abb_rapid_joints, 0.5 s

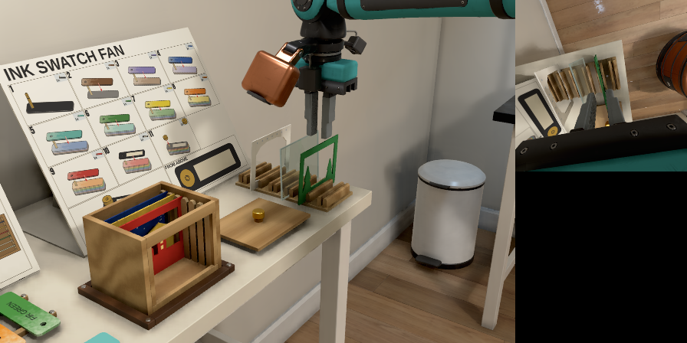R joints -5 21 76 0 82 -107, 873 68 926, 1 0 -100, -93 -37 0, 18. Camera 109 659 1247, 79 -48 -38, -53 -85 -1
MoveAbsJ [-4.8,21.4,75.6,-0.2,82.3,-106.8], vmax, fine, tool0;
g_MoveTo 18.0;

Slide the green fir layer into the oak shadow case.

MoveAbsJ [-4.9,21.4,75.8,-0.3,82.2,-106.7], vmax, fine, tool0;
